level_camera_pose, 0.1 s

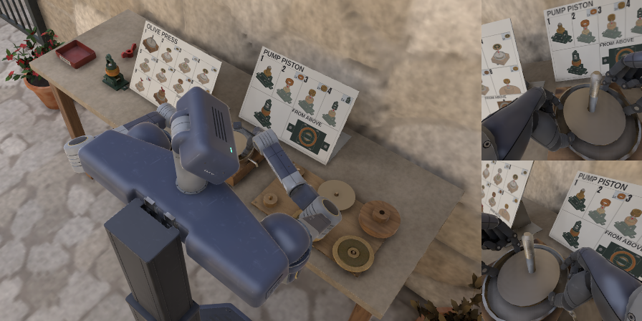R 28 1237 1116, -39 91 15, 35 0 93, 34, tips 17 13 125, 15 81 125, 6 44 74, -10 40 66, -21 39 60. L -100 1238 1164, 40 91 -15, -35 0 -94, 33, tips 15 -13 124, 16 -79 125, 6 -44 75, -10 -40 67, -21 -39 60. Base. Camera 1315, 0 76 65, 100 0 0
R507809529461591515535500593034t500500500i500500500m500500500r500500500l500500500 L475809541540591485465500406033t500500500i500500500m500500500r500500500l500500500 B500500500

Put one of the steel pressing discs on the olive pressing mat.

R507810529461591515536500593034t499500500i501499499 L475810541540591485465500406034t499500500i499499500
